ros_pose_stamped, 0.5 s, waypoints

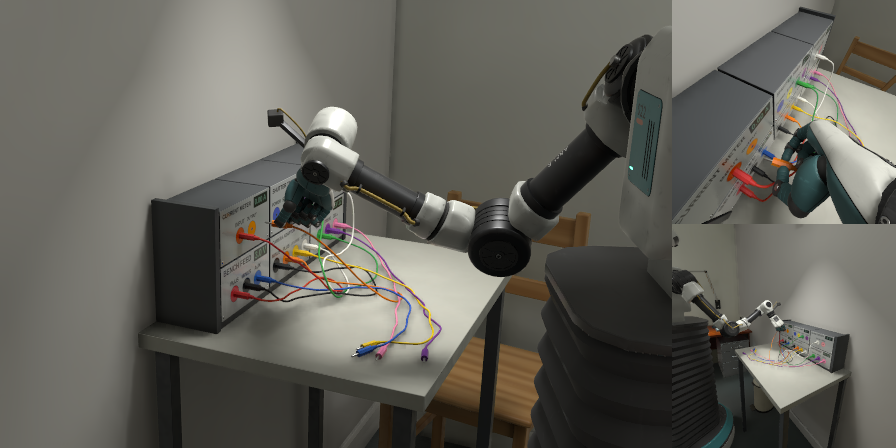R 530 -452 160, 49 13 -86, -19 -95 -25, 0, tips 18 35 106, 19 56 108, 7 45 63, -10 43 56, -22 42 51. Base. Camera 393 963 621, 3 -95 -30, -100 -4 2
pose: {position: {x: 0.5299, y: -0.4518, z: 0.1603}, orientation: {x: -0.956, y: 0.126, z: -0.245, w: 0.098}}
gripper: {position: 0.0003}
thumb: {thumb_x: 0.0178, thumb_y: 0.0353, thumb_z: 0.1057}
index: {index_x: 0.0192, index_y: 0.0564, index_z: 0.1075}
middle: {middle_x: 0.0067, middle_y: 0.0448, middle_z: 0.0629}
ring: {ring_x: -0.0100, ring_y: 0.0433, ring_z: 0.0560}
little: {little_x: -0.0219, little_y: 0.0419, little_z: 0.0511}
base: {forward: 0.0000, left: 0.0000, turn_left: 0.000}

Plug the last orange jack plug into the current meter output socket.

pose: {position: {x: 0.5441, y: -0.4604, z: 0.1427}, orientation: {x: -0.943, y: 0.207, z: -0.242, w: 0.092}}
thumb: {thumb_x: 0.0189, thumb_y: 0.0413, thumb_z: 0.1027}
index: {index_x: 0.0200, index_y: 0.0505, index_z: 0.1045}
middle: {middle_x: 0.0067, middle_y: 0.0448, middle_z: 0.0633}
ring: {ring_x: -0.0102, ring_y: 0.0432, ring_z: 0.0558}
little: {little_x: -0.0214, little_y: 0.0414, little_z: 0.0512}
base: {forward: 0.0001, left: 0.0000, turn_left: 0.000}
